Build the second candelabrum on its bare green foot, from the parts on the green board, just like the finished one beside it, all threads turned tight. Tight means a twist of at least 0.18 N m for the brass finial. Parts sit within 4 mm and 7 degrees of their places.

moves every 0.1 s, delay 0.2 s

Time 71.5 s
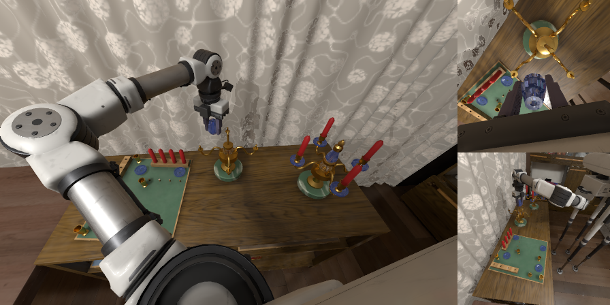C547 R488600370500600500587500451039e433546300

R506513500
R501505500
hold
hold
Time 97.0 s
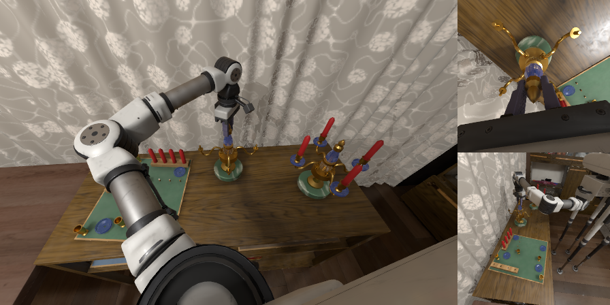C547 R502606375500600500457500410025e438563312

R502500500500553500500
R502500500500553500500e500497499
R501500500500553499500e500491498
R501500500500553500500
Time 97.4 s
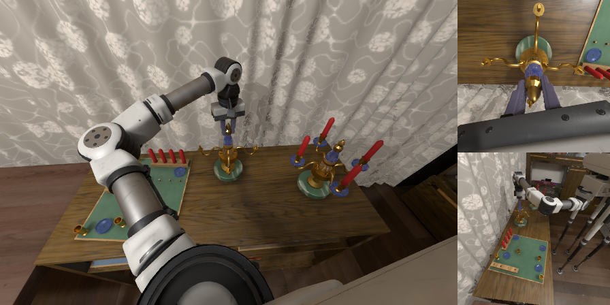C547 R502607375500600501403500476025e438565312

R501500500500550500500
R501500500500535500500
R501500500500519500500
hold
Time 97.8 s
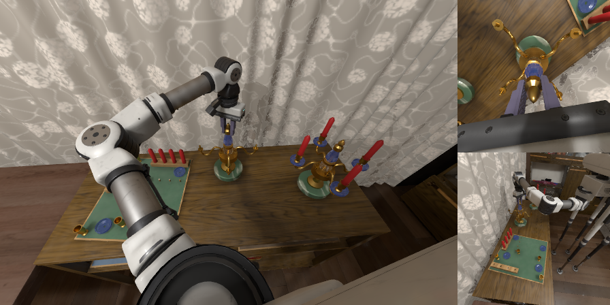C547 R502606375500600500409500542025e438564312

R501500500500502500500
hold
hold
R500500500500495500510
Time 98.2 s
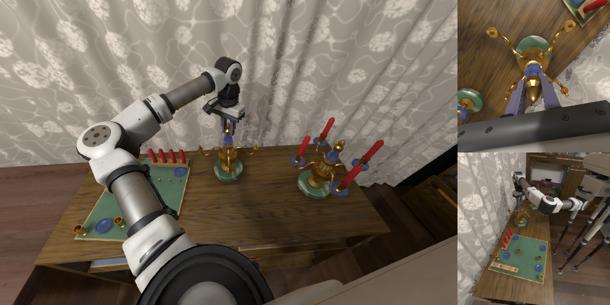C547 R503606375500600500418500557025e438564312

R500500500500488500500
R501500500500472500500
R501500500500456500500
R500500500500449500500
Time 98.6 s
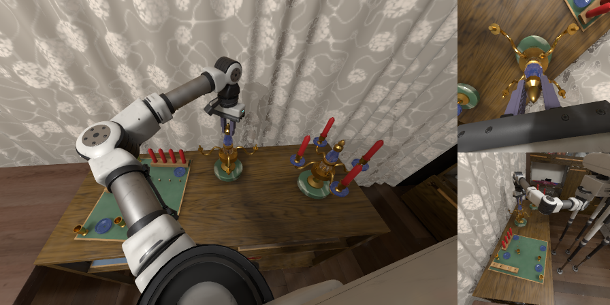C547 R503606375500600500411500546031e438564312

R499500500500447499500
R499500500500447499500
R499500500499447500500
R500500499499448500500
